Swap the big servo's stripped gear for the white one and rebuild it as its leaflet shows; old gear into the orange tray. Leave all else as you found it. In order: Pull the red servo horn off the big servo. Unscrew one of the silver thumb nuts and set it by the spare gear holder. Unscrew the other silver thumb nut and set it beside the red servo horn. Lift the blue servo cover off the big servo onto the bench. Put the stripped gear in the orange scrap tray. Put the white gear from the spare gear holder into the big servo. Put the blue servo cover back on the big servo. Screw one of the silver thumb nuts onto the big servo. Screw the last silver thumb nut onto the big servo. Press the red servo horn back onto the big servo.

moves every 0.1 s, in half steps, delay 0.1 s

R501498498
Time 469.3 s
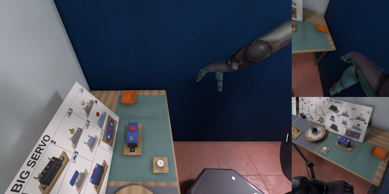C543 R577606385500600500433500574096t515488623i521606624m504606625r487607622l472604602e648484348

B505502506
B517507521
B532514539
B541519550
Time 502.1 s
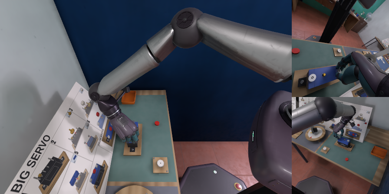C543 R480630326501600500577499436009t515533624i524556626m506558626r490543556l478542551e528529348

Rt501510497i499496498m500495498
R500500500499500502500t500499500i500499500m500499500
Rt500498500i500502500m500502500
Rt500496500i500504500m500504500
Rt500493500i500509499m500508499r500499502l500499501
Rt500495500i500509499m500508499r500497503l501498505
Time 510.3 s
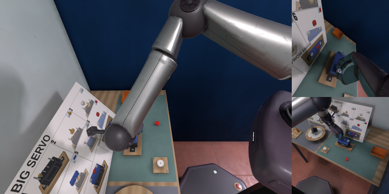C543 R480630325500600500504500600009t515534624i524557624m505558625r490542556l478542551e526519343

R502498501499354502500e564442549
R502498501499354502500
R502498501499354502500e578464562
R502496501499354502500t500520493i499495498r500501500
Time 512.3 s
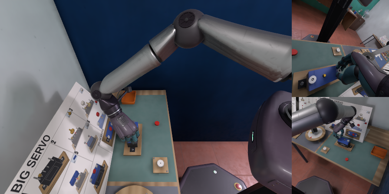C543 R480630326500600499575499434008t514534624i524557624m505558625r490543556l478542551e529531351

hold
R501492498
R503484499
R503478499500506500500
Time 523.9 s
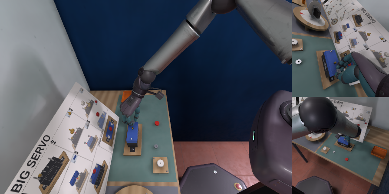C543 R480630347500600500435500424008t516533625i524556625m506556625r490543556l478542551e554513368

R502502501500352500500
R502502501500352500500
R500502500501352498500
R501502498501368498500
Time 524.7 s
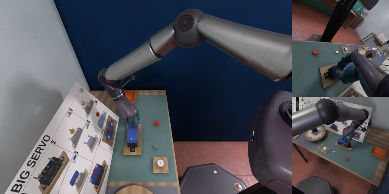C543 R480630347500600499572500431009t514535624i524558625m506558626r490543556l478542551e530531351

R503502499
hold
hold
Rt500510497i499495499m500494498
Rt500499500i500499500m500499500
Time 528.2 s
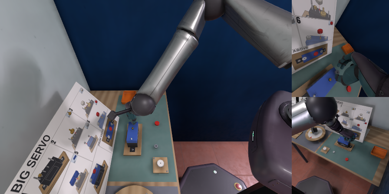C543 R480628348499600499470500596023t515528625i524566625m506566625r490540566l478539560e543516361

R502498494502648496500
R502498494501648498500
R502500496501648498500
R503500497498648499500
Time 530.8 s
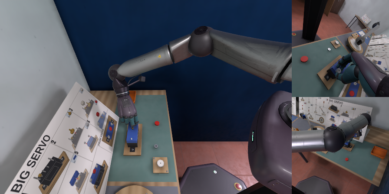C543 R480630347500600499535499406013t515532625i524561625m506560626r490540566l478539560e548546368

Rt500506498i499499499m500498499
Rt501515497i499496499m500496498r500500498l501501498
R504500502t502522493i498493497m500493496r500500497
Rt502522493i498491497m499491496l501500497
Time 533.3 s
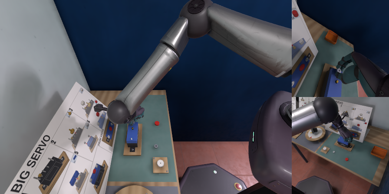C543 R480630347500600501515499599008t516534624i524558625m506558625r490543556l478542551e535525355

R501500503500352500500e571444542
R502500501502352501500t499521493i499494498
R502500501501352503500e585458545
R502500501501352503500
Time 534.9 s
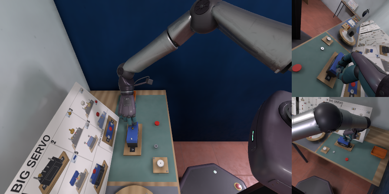C543 R480631347499600500515500401008t512535624i524559625m506557625r490543556l478542551e544525364

R503500499501382498500
R503500499501412498500
R503500499501448498500
hold
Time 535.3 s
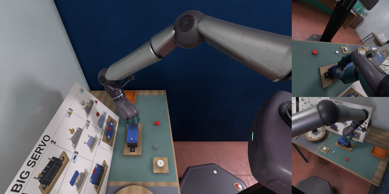C543 R480631347500600499572500431008t512535624i524559625m506557625r490543556l478542551e531531353

R504500500
Rt504520493i498491497
hold
hold
Rt502510497i499496498m500496498
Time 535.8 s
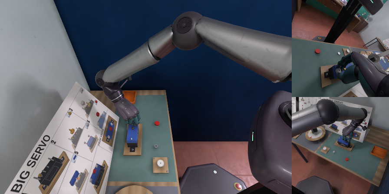C543 R480631347500600500577500436008t513535624i524559625m506557625r490543556l478542551e529532351

Rt499500500i500500499m500499500
Rt500498500i500502500m500502500
Rt500496500i500504501m500504500
Rt501494500i500507501m500508500r500499502l500499501
Rt502494500m500508500r500497503l501498504
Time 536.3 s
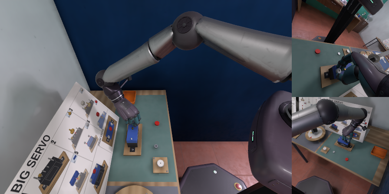C543 R480631347500600500577500436014t512532624i524561625m506560625r490543556l478542551e529532351

Rt503495500r500498506l500499503
Rt502499500i500505501m500501501r500499504l501498505
Rr500500503l500500503
Ri499504500m500499500r500500502l500500503
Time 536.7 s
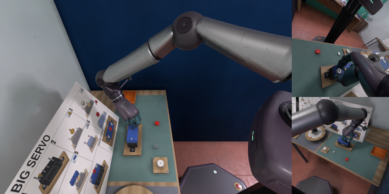C543 R480631347500600500577499436024t515526624i524565625m506566625r490540562l478540556e529532351

R502496501500510500500t500501500r500500502l500500502
R502490501500528500500m501500500r500500502
R502484501500562500500r500500502
R502482501500598500500i501498500r500500502l501500501
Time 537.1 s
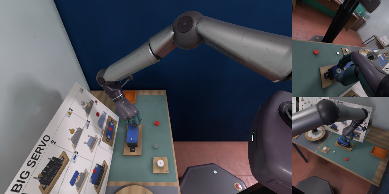C543 R480630347501600500571499429025t515527624i523568625m506566625r490540564l478540558e530531352

R504486502499626502500i501497500r500500502
R504490500499642502500
R503492499499648502500m499500500l500499501
R503494499497648501500
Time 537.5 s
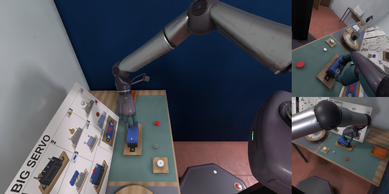C543 R480628347500600500507500400023t515528624i524566625m507566625r490540566l479540559e542525362

R502496501497648501500
R504498502499648502500
R504498502499648502500
R504498500499648502500
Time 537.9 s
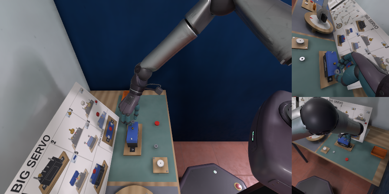C543 R480628347500600499429500429023t515528624i524566625m506566626r490540566l478539560e556514369

R504498500500648500500
R504498500500648500500e480478481
R504498500503648499500e458496476
R506498501503648499500
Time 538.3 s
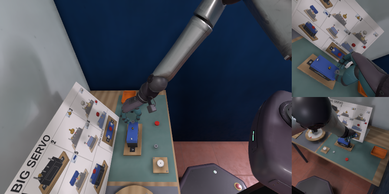C543 R480628347499600499400499508023t515528624i524566625m506566626r490540566l478539560e559506367

R506500501503648499500
R505500498503648499500e411534453
R503500497503648499500
R506500496502648496500
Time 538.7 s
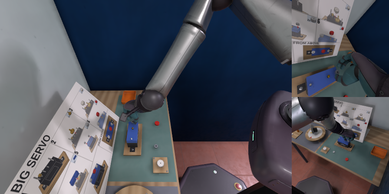C543 R480628348498600500442499581023t515528624i524566625m506566626r490540566l478539560e548509362

R504498495501646498500e427562458
R504498495499646497500
R504498495499648497500
R503498497499648497500
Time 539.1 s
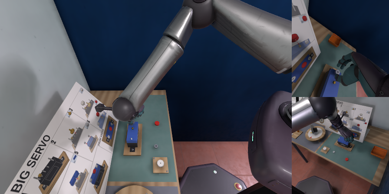C543 R480628348499600500523500597023t515528624i524566625m506566626r490540566l478539560e536518355

R502498496499648497500
R502500496499648497500
R503500499499648497500
R503500499500646500500
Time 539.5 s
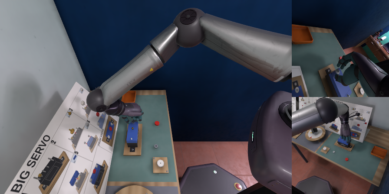C543 R480628347500600500589500545023t515528624i524566625m506566626r490540566l478539560e530530351

R503498499500646500500
R503498499500646500500
R502498501498646499500
R504498502497646501500
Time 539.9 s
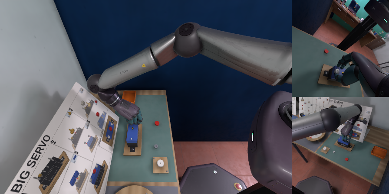C543 R480628347501600501592500462023t515528624i524566625m506566626r490540566l478539560e532539354

R504500502497632501500
R504504502497604501500
R502508501499568502500
R500514500499536502500
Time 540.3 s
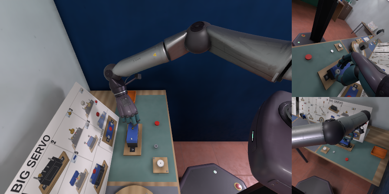C543 R481628347501600499544499410023t515528624i524566625m506566626r490540566l478539560e543541365

R501514498
hold
hold
hold
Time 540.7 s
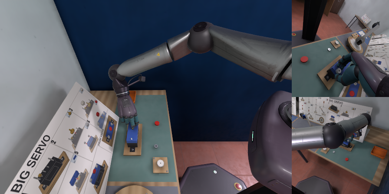C543 R480630347500600499534499406023t515528624i524566625m506565625r490540566l478539560e547542367

Rt500505500i500496500m500496500
R502498501
Rt500505500i500496500m500495500
Rt500502500i500496500m500495500
Rt500499500i500496500m500495500
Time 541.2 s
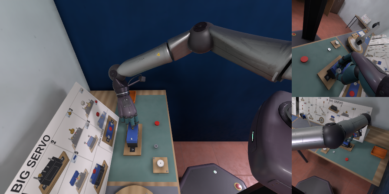C543 R480631347500600499535499406015t515532625i524562625m506561625r490540566l478539560e547543367

R503498499500496500500i500496500m501500500
R503498499500482500500i500495500
R502498501500458500500t500506498i499498499m500497498
R502500501502420501500t501514496i498496498m499493497r500500497l501501498
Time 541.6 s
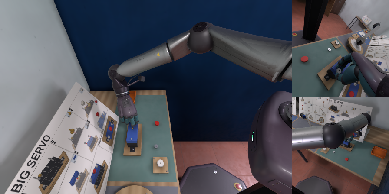C543 R480630347500600499537499407014t515530625i524558626m507560626r490540566l478539560e546543367

R500500500502386501500t501513497
R501498498502364501500t501512497i499494498m500493498r500500497l501500497
R501498498501356498500t500513496i499492497m500492497r500500497l501500497
R503498499501354498500t499515495i499491497r500500497
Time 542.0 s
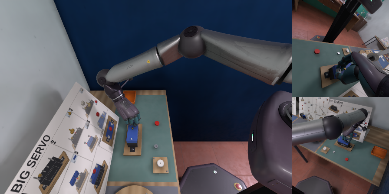C543 R480630347500600499581500442010t516534624i523559625m506558625r490540564l479540558e536543358

R502498501501352498500t499517494i498491497m500491496r500500497l500500498
R502498501503352499500t499518494i498491497r500500497l500500498
R502498501502352501500l500500498
R502498501502354501500r500501497l500501498
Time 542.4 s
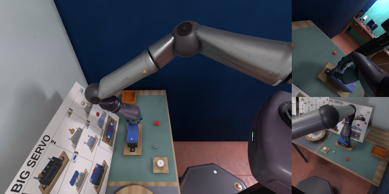C543 R480630347500600500597500524009t516534624i524558625m507558625r490540560l479540555e529536351

R502498501500354500500
R502498501501354498500e530430517
R502498501500354500500t500519493r500501499l500501498
R502498501502354501500
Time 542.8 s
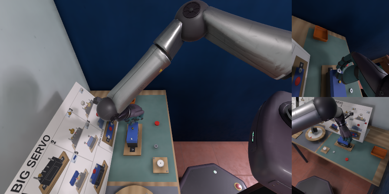C543 R480630347500600500545500589009t515533624i523557625m507558625r490541557l479540553e532524352

R503498499502354501500e560438537
R503498499502354501500i499494498m499491496r499501499
R503498499500354500500
R502498501499354502500e584460547
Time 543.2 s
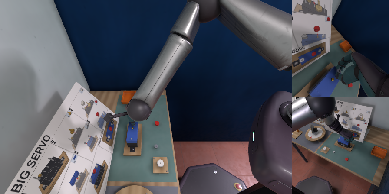C543 R480630347500600501462499592009t515533624i523557625m507558625r490541557l478541551e541514357

R502498501499354502500
R502498501499354502500
R502498501499354502500
R502498501499354502500
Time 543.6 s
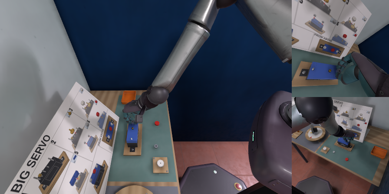C543 R480630347500600501405499531009t515533624i524557625m506558625r490542556l478541551e553507364

R501498503497354501500e530540532
R501498503498354499500
R501498503497354501500
R500498500497354501500
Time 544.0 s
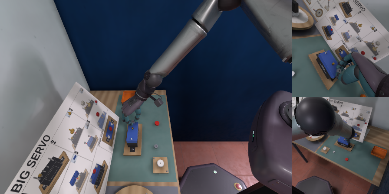C543 R480630347500600500414500448009t515533624i524557625m506558625r490542556l478541551e559512369

R500500500498354499500
R500500500498354499500
R500500500498354499500
R500498500498354499500
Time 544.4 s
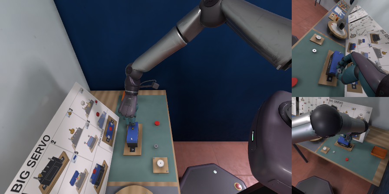C543 R481630347499600500484500401009t515534624i524557625m506558625r490542556l478541551e550523367

R498498499501360498500
R498498499501384498500
R499500497501414498500
R500498500501450498500
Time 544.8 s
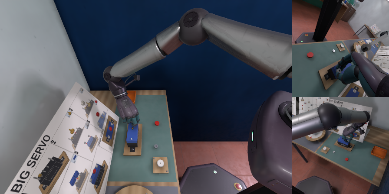C543 R481630347500600499561500421009t515534624i524557625m506558625r490542556l478541551e534532356

R500500500500476500500t500516495i499495498r500501499
Rt500513496i499496498m499492496
hold
Rr500501500
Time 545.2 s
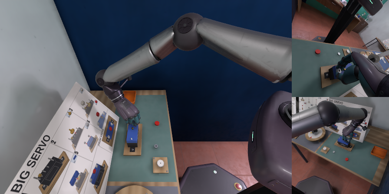C543 R480630347500600499577499436009t515534624i524558625m506558625r490542556l478541551e530533352

hold
R503494499
R503488499
R503480499500502500500
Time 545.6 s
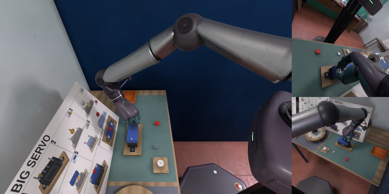C543 R480630347500600499577499436009t515534624i524558625m506558625r490543556l478541551e530533352

R503476499500504500500
R517474496500514500500
R538476492500532500500
R569480486500554500500
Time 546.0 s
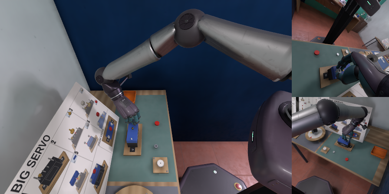C543 R481627347500600500575499434009t515534624i524558625m506558625r490543556l478541551e531530353

R596486480500572500500
R611506476500586500500t500515495
R613534475498600499500t500517494i499494498m500491495
R596566478497606501500t500519493i499493498m500490495
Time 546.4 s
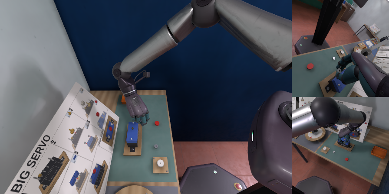C543 R494625344500600500547500412009t515534624i524558625m506558625r490543556l478541551e546518363

R570594484497608501500
R542602490499594502500
R520596493500576500500m500489495
R508574497500552500500
